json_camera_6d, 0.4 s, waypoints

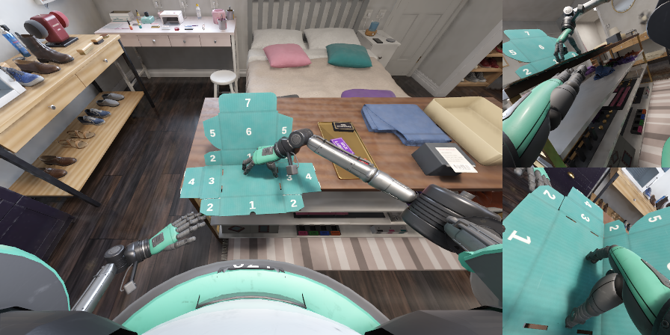R 37 21 648, -2 57 82, -99 -14 7, 96, tips 15 -13 123, 24 106 124, 8 108 125, -10 40 66, -22 39 60. L -215 271 621, 64 32 70, -60 78 19, 29, tips 56 -104 74, 27 -143 97, 5 -153 102, -18 -145 98, -40 -123 85. Base. Head 0 52. Camera 1374, 0 -58 -81
{"right": {"position": [0.037, 0.021, 0.648], "rotation": [-0.159, 0.811, -0.563, -0.987, -0.142, 0.074], "gripper": 0.096, "thumb": [0.015, -0.013, 0.123], "index": [0.024, 0.106, 0.124], "middle": [0.008, 0.108, 0.125], "ring": [-0.010, 0.040, 0.066], "little": [-0.022, 0.039, 0.060]}, "left": {"position": [-0.215, 0.271, 0.621], "rotation": [0.484, 0.542, -0.687, -0.602, 0.776, 0.188], "gripper": 0.029, "thumb": [0.056, -0.104, 0.074], "index": [0.027, -0.143, 0.097], "middle": [0.005, -0.153, 0.102], "ring": [-0.018, -0.145, 0.098], "little": [-0.040, -0.123, 0.085]}, "base": [0.000, 0.000, 0.000], "head": [-0.001, 0.900]}

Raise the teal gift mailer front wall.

{"right": {"position": [0.039, 0.026, 0.656], "rotation": [-0.166, 0.808, -0.565, -0.986, -0.134, 0.097], "gripper": 0.096, "thumb": [0.015, -0.013, 0.123], "index": [0.024, 0.106, 0.124], "middle": [0.003, 0.105, 0.127], "ring": [-0.010, 0.040, 0.066], "little": [-0.020, 0.039, 0.060]}, "left": {"position": [-0.117, 0.262, 0.619], "rotation": [0.485, 0.542, -0.686, -0.606, 0.774, 0.183], "gripper": 0.029, "thumb": [0.056, -0.103, 0.074], "index": [0.027, -0.143, 0.097], "middle": [0.005, -0.153, 0.102], "ring": [-0.018, -0.145, 0.098], "little": [-0.040, -0.122, 0.086]}, "base": [0.000, 0.000, 0.000], "head": [0.004, 0.898]}
